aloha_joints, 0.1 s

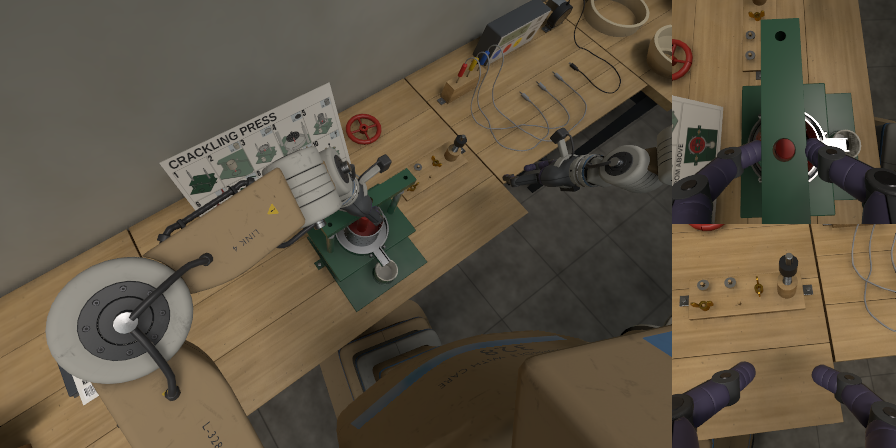R joints 124 71 -122 132 -64 -18 -128, 400 -370 201, 50 5 -87, 10 -100 0, 44, tips 0 -31 146, 0 30 147. L joints 121 14 -115 97 -40 21 -162, 428 12 266, 11 -44 -89, -97 -24 0, 27, tips 0 22 145, 0 -21 146. Torso joints 512. Base. Camera 208 169 855, 31 -13 -94, -34 -94 1
[2.115, 0.236, -2.002, 1.684, -0.706, 0.371, -2.832, 0.21, 0.000, 0.022, 0.145, 0.000, -0.021, 0.146, 2.155, 1.235, -2.130, 2.311, -1.117, -0.306, -2.237, 0.35, 0.000, -0.031, 0.146, 0.000, 0.030, 0.147, 0.512, 0.000, 0.000, 0.000]

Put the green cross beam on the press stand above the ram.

[2.096, 0.249, -2.006, 1.702, -0.692, 0.346, -2.837, 0.09, 0.000, -0.014, 0.126, 0.000, 0.029, 0.112, 2.155, 1.235, -2.130, 2.311, -1.117, -0.307, -2.236, 0.35, 0.000, -0.030, 0.146, 0.000, 0.031, 0.147, 0.512, 0.000, 0.000, 0.000]
